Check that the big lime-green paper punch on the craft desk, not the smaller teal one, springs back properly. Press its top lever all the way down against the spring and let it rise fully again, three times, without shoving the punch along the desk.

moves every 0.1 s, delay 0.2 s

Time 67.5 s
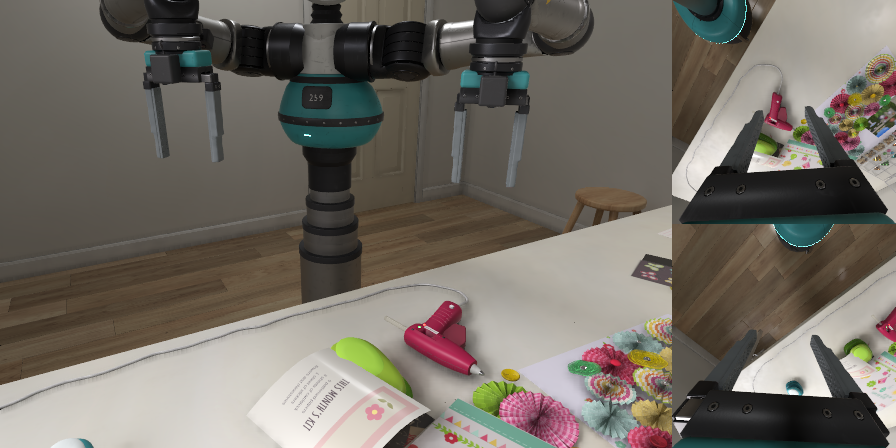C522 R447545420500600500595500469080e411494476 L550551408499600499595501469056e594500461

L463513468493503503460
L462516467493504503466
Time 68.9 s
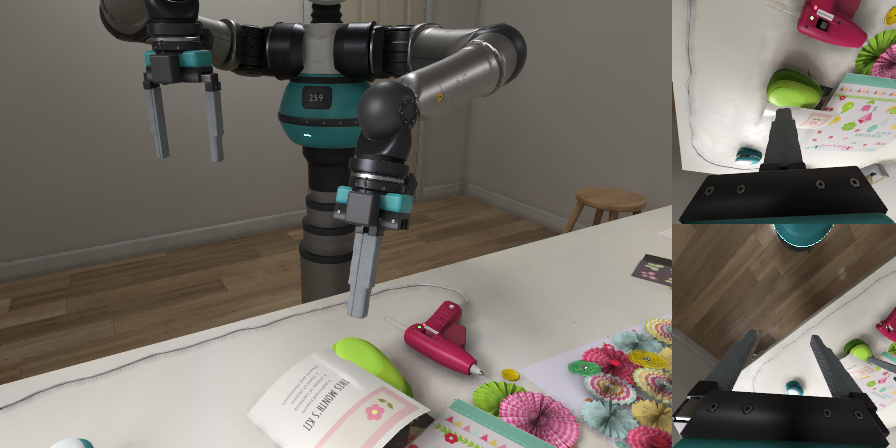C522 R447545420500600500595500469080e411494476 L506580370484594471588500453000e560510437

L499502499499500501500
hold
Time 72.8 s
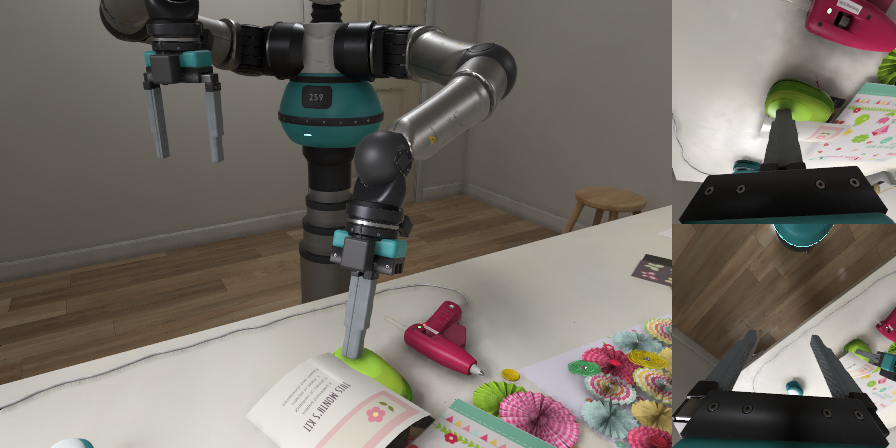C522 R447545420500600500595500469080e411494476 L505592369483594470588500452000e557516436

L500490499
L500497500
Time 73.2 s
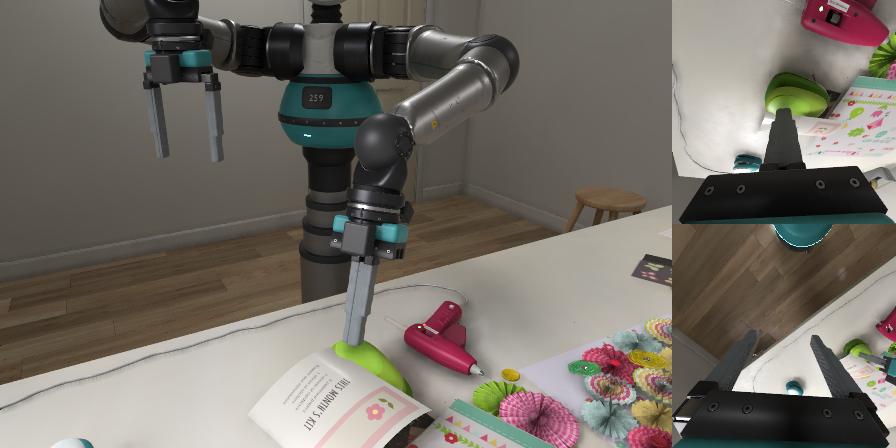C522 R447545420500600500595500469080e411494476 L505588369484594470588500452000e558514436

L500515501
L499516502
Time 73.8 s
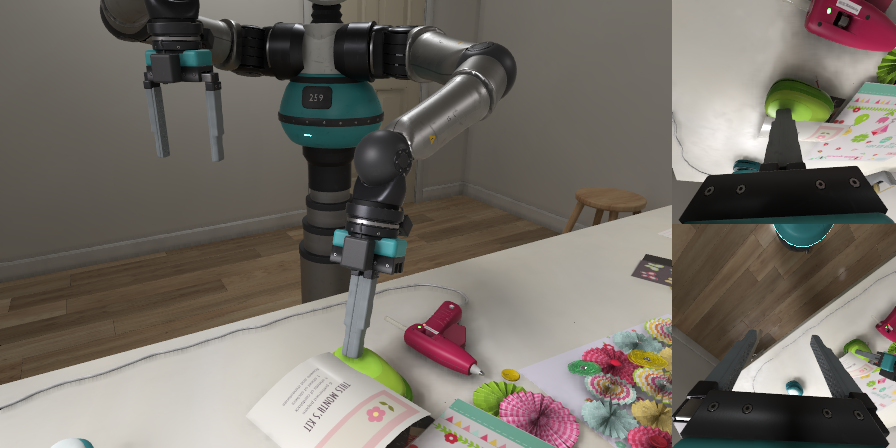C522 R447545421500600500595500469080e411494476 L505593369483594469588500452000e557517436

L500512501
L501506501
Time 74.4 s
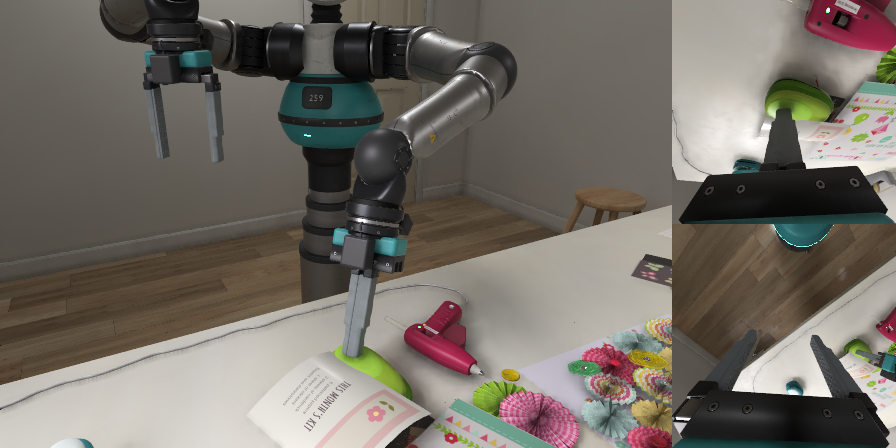C522 R447545421500600500595500469080e411494476 L505592369484594470588500452000e557517436

L500489499e501492500
Le500493500
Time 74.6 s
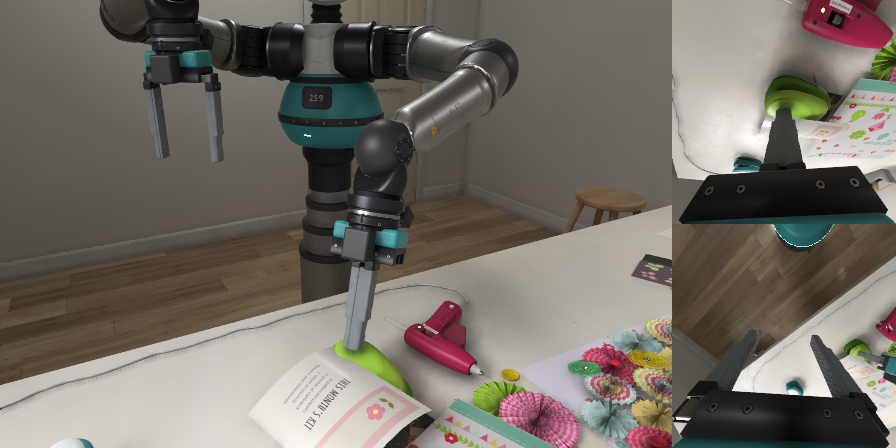C522 R447545420500600500595500469080e411494476 L505589369484594470588500452000e557515436

L500498500
hold
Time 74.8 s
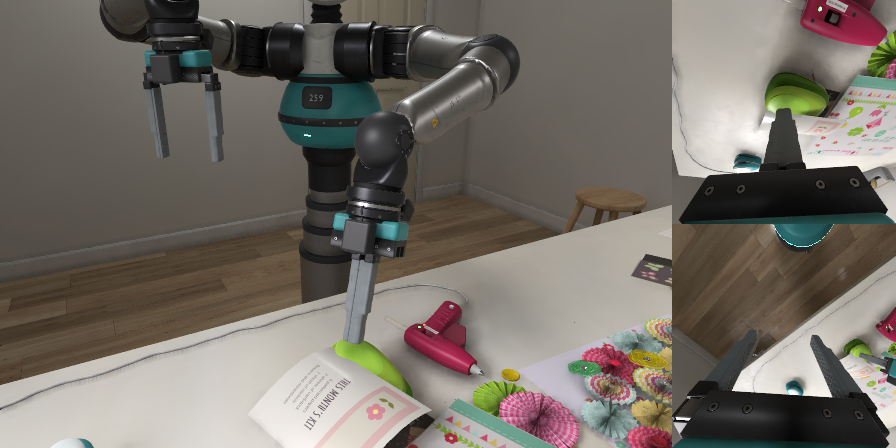C522 R447545420500600500595500469080e411494476 L505587369484594470588500453000e558514436

hold
L501491501500500500540
L502482503500500500540
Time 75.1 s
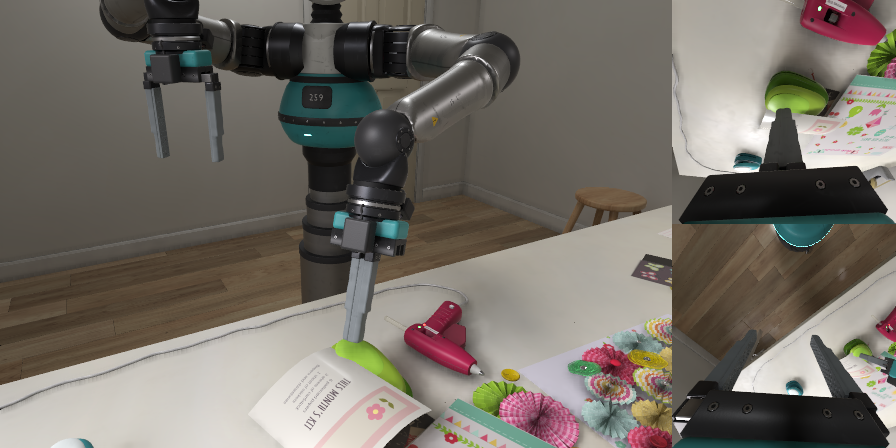C522 R447545420500600500595500469080e411494476 L505587369484594470588500452000e558513436

L504473507500500500540
L506468511500500500540
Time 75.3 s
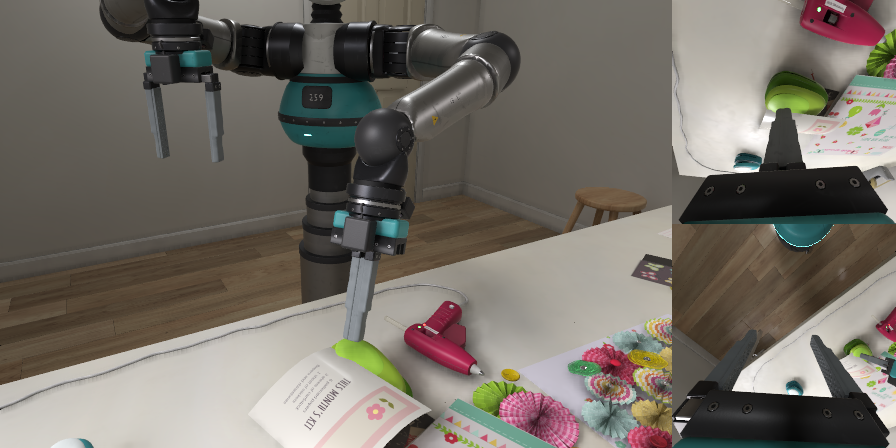C522 R447545420500600500595500469080e411494476 L505586369484594470588500452001e558512436

L507466513500500500540
L507467514500500500540
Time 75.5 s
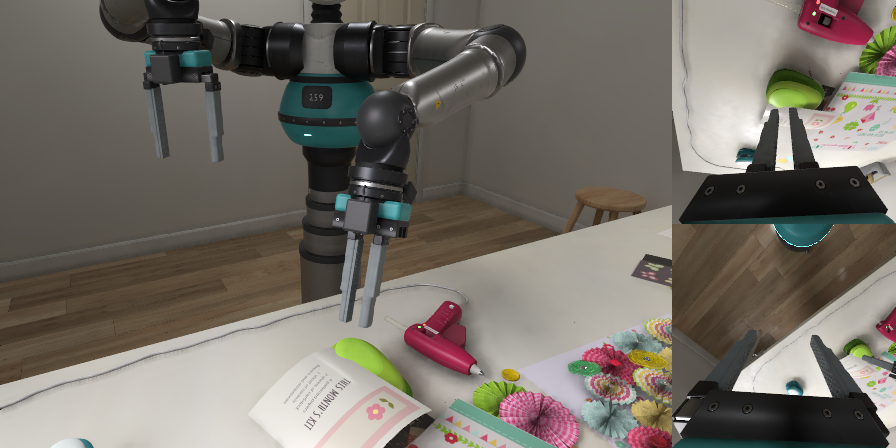C522 R447545420500600500595500469080e411494476 L506580370484594470588500452019e561510437

L506471513501500500540
L506476511501500500534
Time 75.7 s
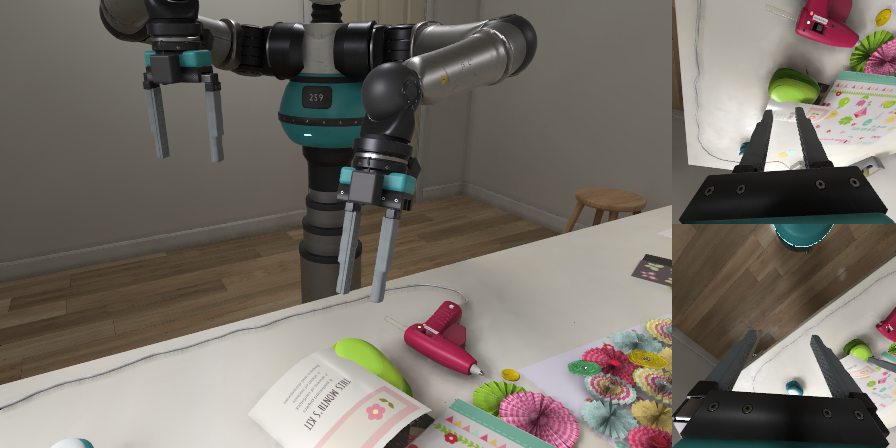C522 R447545420500600500595500469080e411494476 L507573373484594469588500452037e565506439

L505484508e508491505
L503490505e505492504
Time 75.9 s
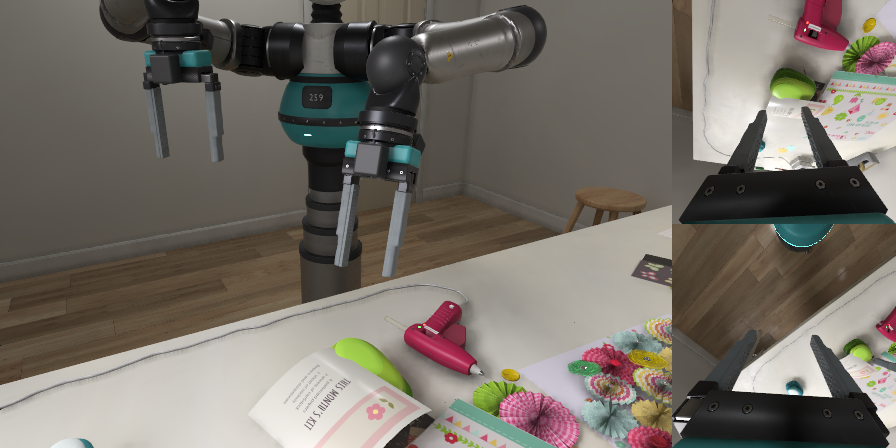C522 R447545420500600500595500469080e411494476 L509565377484594470588500452059e569502441

L501495503
hold
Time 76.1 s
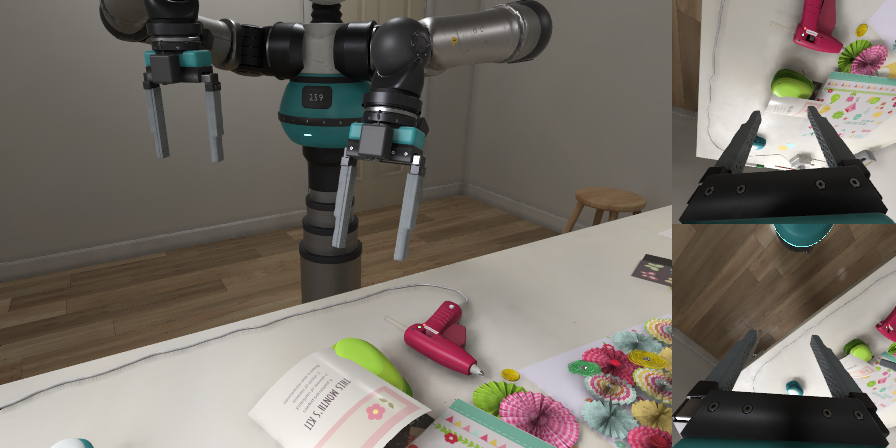C522 R447545420500600500595500469080e411494476 L510562378484594470588500452077e570501442

hold
hold
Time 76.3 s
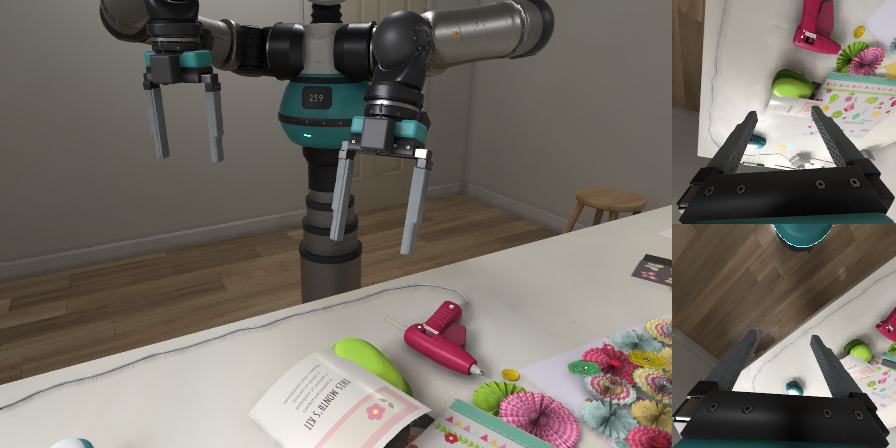C522 R447545420500600500595500469080e411494476 L510561379484594470588500452080e570500442

hold
hold
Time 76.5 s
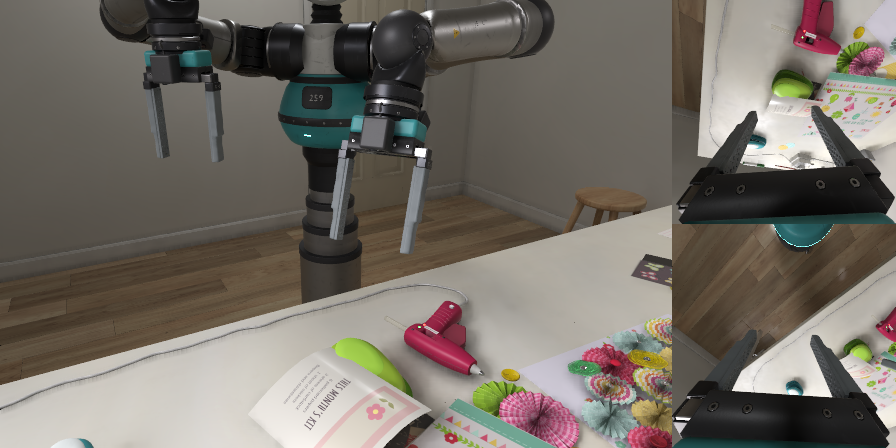C522 R447545420500600500595500469080e411494476 L510561379484594470588500452080e570500442

hold
hold
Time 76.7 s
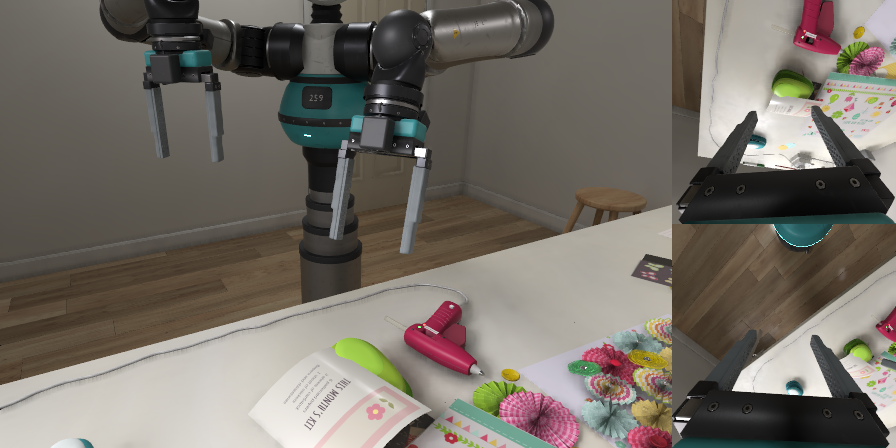C522 R447545420500600500595500469080e411494476 L510561379484594470588500452080e570500442

hold
hold
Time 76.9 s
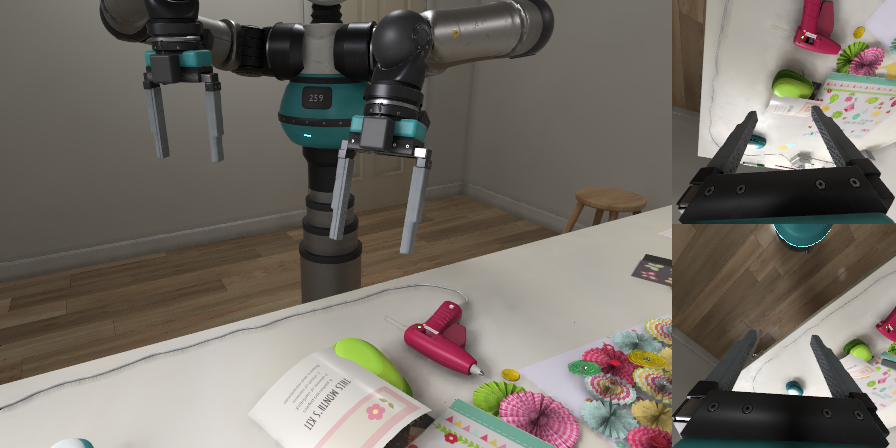C522 R447545420500600500595500469080e411494476 L510561379484594470588500452080e570500442

hold
hold
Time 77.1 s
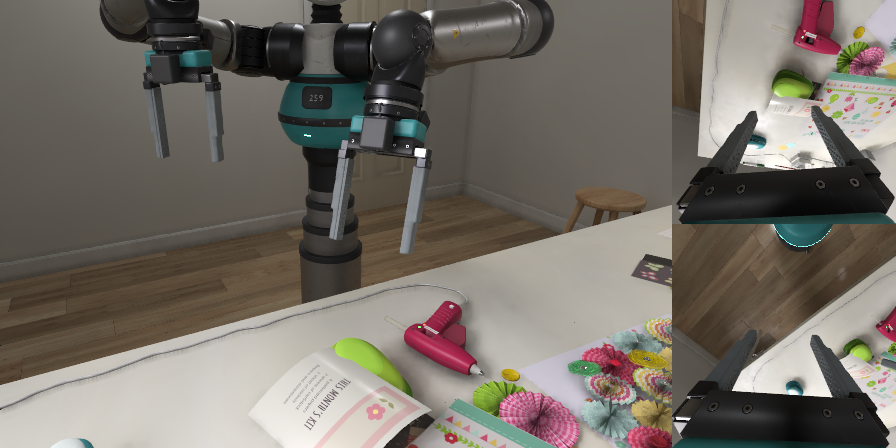C522 R447545420500600500595500469080e411494476 L510561379484594470588500452080e570500442

done
